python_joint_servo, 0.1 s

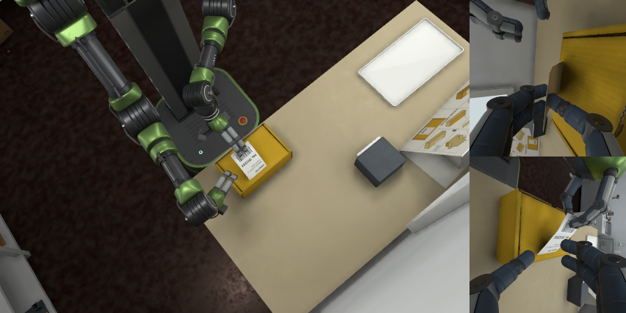R joints 3 33 63 9 -106 -114, 590 -134 977, -37 70 -61, -17 59 78, 33, tips 0 -25 145, 12 25 146, -12 25 147. L joints -46 -1 101 -20 -83 48, 521 -40 964, 91 5 -41, -41 -2 -91, 0, tips 0 6 144, 12 -7 146, -12 -6 146. Torso joints 727. Base. Camera 1005 -177 2334, -33 7 -94, 59 80 -14
right.servo_j([0.047, 0.568, 1.108, 0.151, -1.850, -1.988])
right.gripper.move(0.033)
right.move_thumb(0.000, -0.025, 0.145)
right.move_index(0.012, 0.025, 0.146)
right.move_middle(-0.012, 0.025, 0.147)
left.servo_j([-0.799, -0.009, 1.767, -0.342, -1.455, 0.846])
left.gripper.move(0.000)
left.move_thumb(0.000, 0.006, 0.144)
left.move_index(0.012, -0.007, 0.146)
left.move_middle(-0.012, -0.006, 0.146)
torso.move(0.727)
base.move(0.000, 0.000, 0.000)

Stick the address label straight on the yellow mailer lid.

right.servo_j([0.005, 0.562, 1.104, 0.158, -1.835, -1.947])
right.move_thumb(0.000, -0.026, 0.145)
right.move_index(0.012, 0.025, 0.147)
left.servo_j([-0.798, -0.011, 1.745, -0.310, -1.456, 0.851])
left.move_thumb(0.000, -0.001, 0.140)
left.move_index(0.012, 0.003, 0.142)
left.move_middle(-0.012, 0.003, 0.141)
